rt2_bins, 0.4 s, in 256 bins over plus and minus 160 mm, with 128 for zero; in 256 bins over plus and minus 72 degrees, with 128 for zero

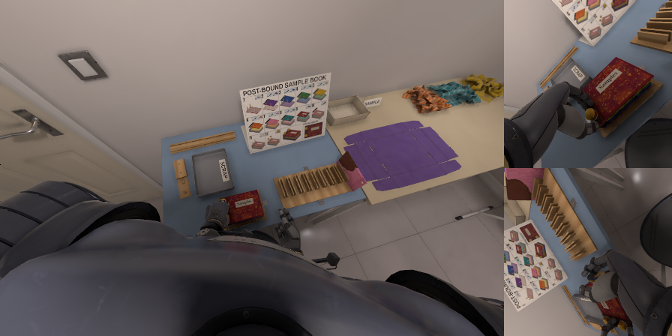R 263 -62 126, 82 58 3, 26 -33 -91, 16, tips 15 32 125, 24 62 125, 7 63 126, -9 40 66, -21 39 59. L 210 141 75, 0 -1 -100, -96 -28 1, 34, tips 15 -23 125, 24 -71 125, 6 -71 125, -10 -40 66, -21 -40 59. Base. Head 13 63. Camera 111 15 736, 44 10 -89, 23 -97 0

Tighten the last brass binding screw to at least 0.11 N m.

0 128 128 128 128 128 128 213 128 128 128 128 128 128 128 128 128 128 128 128 128 128 128 128 128 128 128 128 165 166 128 128 128 128 128 128 128 128 128 128 128 128 128 128 128 128 128 128 128 128
